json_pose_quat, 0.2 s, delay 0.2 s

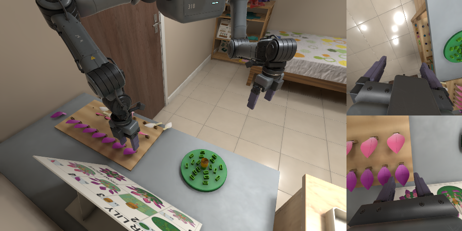R 348 -525 895, 0 -1 -100, 85 53 0, 50. L 500 -4 990, 0 0 -100, 0 -100 0, 94. Base. Camera 800 -583 1421, -64 37 -67, 51 86 -2
{"right": {"position": [0.348, -0.525, 0.895], "rotation": [0.001, 0.482, 0.876, -0.003], "gripper": 0.050}, "left": {"position": [0.500, -0.004, 0.990], "rotation": [0.001, 1.000, 0.000, 0.000], "gripper": 0.094}, "base": [0.000, 0.000, 0.000]}

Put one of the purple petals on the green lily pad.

{"right": {"position": [0.343, -0.530, 0.884], "rotation": [0.001, 0.501, 0.865, -0.003]}, "left": {"position": [0.501, -0.004, 0.991], "rotation": [0.000, 1.000, 0.000, 0.000]}}
